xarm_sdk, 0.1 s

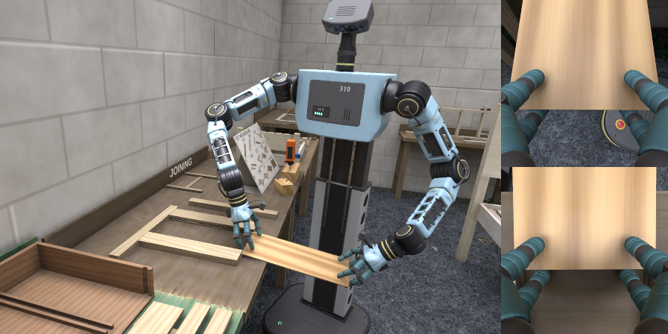R 412 -123 804, -12 31 -94, 94 33 -1, 76, tips 19 -46 131, 19 46 131, -19 46 131, -19 -46 131. L 307 175 755, 25 -71 -66, -94 -33 0, 76, tips 19 46 131, 19 -46 131, -19 -46 131, -19 46 131. Base. Camera 1227 416 1376, -79 -53 -31, -57 82 4
right.set_servo_cartesian([412.0, -122.8, 804.4, -179.6, -19.5, 109.2])
right.set_gripper_position(577)
right.move_thumb(18.9, -45.9, 130.8)
right.move_index(18.6, 46.2, 130.6)
right.move_middle(-18.6, 45.8, 131.4)
right.move_ring(-18.6, -46.1, 131.3)
left.set_servo_cartesian([307.4, 175.1, 755.0, 180.0, -48.8, -70.6])
left.set_gripper_position(580)
left.move_thumb(18.8, 45.9, 131.2)
left.move_index(18.6, -46.5, 131.3)
left.move_middle(-18.6, -46.3, 130.9)
left.move_ring(-18.6, 45.7, 131.2)
base.move(0.0, 0.0, 0.0)

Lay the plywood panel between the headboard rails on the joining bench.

right.set_servo_cartesian([412.8, -124.4, 803.9, -179.6, -19.7, 109.2])
right.set_gripper_position(576)
right.move_thumb(18.9, -45.7, 130.8)
right.move_index(18.6, 46.5, 131.2)
right.move_middle(-18.6, 46.3, 131.3)
right.move_ring(-18.6, -45.9, 131.5)
left.set_servo_cartesian([308.3, 171.4, 760.5, 179.9, -47.4, -70.5])
left.set_gripper_position(570)
left.move_thumb(18.1, 45.2, 131.1)
left.move_index(18.6, -45.5, 132.0)
left.move_middle(-18.6, -45.9, 130.6)
left.move_ring(-18.6, 46.4, 132.1)
base.move(-0.1, 0.0, 0.0)
